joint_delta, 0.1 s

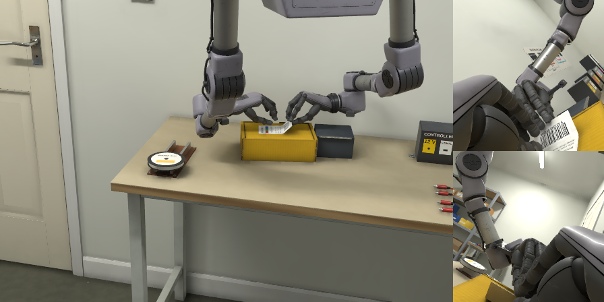R joints -5 12 79 101 -86 -98, 320 -96 116, 0 78 -63, 16 62 77, 0, tips 16 31 124, 20 44 123, 5 44 124, -11 47 122, -28 48 110. L joints 4 -4 49 -98 87 53, 337 -35 111, -3 -74 -67, 3 67 -75, 5, tips 15 -37 124, 21 -57 125, 5 -57 125, -12 -58 122, -31 -59 109. Torso joints 621. Base. Camera -1340 654 777, 87 -28 -40, -30 -95 3

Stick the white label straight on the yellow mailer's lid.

R501500500500500500501t500502499i500499500m500500500r500500500l500501500 L502486477491487481501t500500500i500500500m500500500r500500500l500500500 B500500500
